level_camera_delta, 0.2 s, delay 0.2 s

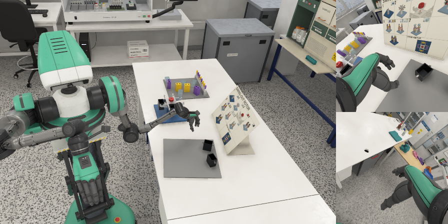R -218 791 578, 0 100 0, 48 0 -88, 96, tips 15 -12 123, 21 106 124, 4 106 125, -13 107 122, -28 104 102. L 228 1112 1286, 24 96 -14, -50 0 -86, 42, tips 15 -18 124, 24 -75 125, 6 -76 125, -10 -41 66, -21 -39 59. Base. Camera 1245, 3 61 79, 100 -5 0

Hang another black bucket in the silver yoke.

R500500500 L577513442496475492499t500500500i500501500m500501500l501500499 B500500500
